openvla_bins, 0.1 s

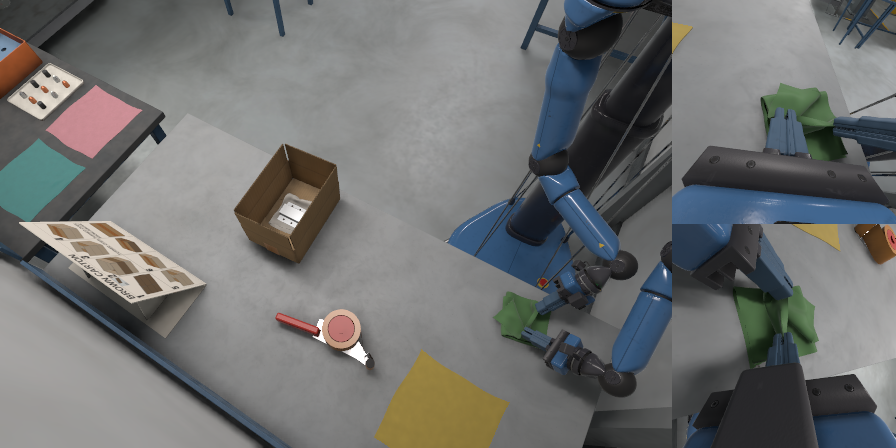R 574 234 1177, -62 58 53, -78 -56 -29, 2. L 525 301 1153, -57 -27 78, 65 -73 21, 3. Base. Camera 1239, -5 -43 -90

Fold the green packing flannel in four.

131 129 129 129 126 129 0 130 129 129 129 127 129 17 128 128 128
